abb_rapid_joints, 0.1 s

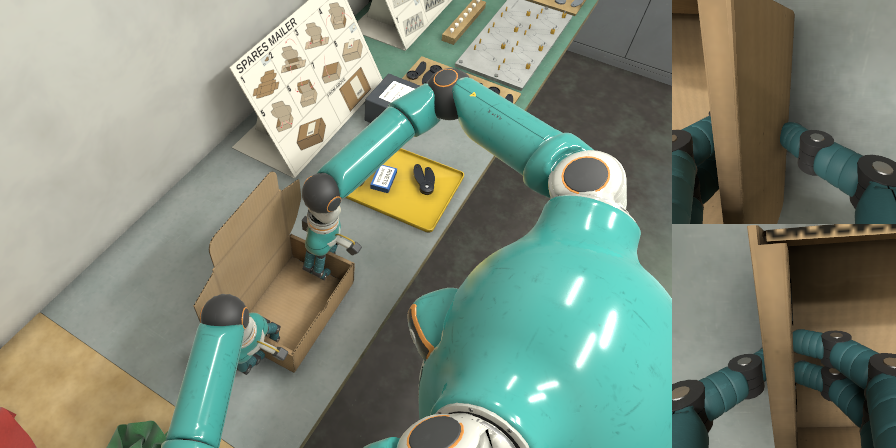R joints 86 47 -85 101 81 -75 -19, 443 -110 821, 1 -1 -100, -4 100 -1, 3, tips 0 -9 143, 12 11 143, -12 12 143. L joints 64 53 -59 107 77 -76 -25, 434 123 825, 1 -25 -97, -4 97 -25, 4, tips 0 5 142, 12 -16 144, -12 -16 144. Torso joints 469. Base. Camera 35 472 1881, 33 -51 -79, -84 -54 -1
T_ROB_R: MoveAbsJ [86.1,47.2,-84.8,101.3,80.8,-74.5,-18.7], vmax, fine, tool0;
T_ROB_R: g_MoveTo 3.3;
T_ROB_R: Set_thumb [0.0,-9.0,142.5];
T_ROB_R: Set_index [11.5,11.3,143.1];
T_ROB_R: Set_middle [-11.5,11.6,143.0];
T_ROB_L: MoveAbsJ [63.8,53.4,-59.1,106.9,76.7,-75.6,-24.8], vmax, fine, tool0;
T_ROB_L: g_MoveTo 3.9;
T_ROB_L: Set_thumb [0.0,5.0,141.8];
T_ROB_L: Set_index [11.5,-16.1,144.1];
T_ROB_L: Set_middle [-11.5,-15.9,144.2];
Set_torso [468.9];
Set_base [0.0,0.0,0.0];

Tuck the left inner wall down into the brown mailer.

T_ROB_R: MoveAbsJ [85.5,46.6,-85.3,100.6,80.4,-74.1,-18.8], vmax, fine, tool0;
T_ROB_R: g_MoveTo 0.0;
T_ROB_R: Set_thumb [0.0,9.7,132.9];
T_ROB_R: Set_index [11.5,-0.8,138.8];
T_ROB_R: Set_middle [-11.5,-0.6,138.6];
T_ROB_L: MoveAbsJ [69.4,47.9,-64.1,104.3,72.9,-84.2,-19.1], vmax, fine, tool0;
T_ROB_L: g_MoveTo 0.0;
T_ROB_L: Set_thumb [0.0,-11.7,133.0];
T_ROB_L: Set_index [11.5,-4.1,139.3];
T_ROB_L: Set_middle [-11.5,-3.9,139.3];
Set_base [-0.1,0.0,0.0];
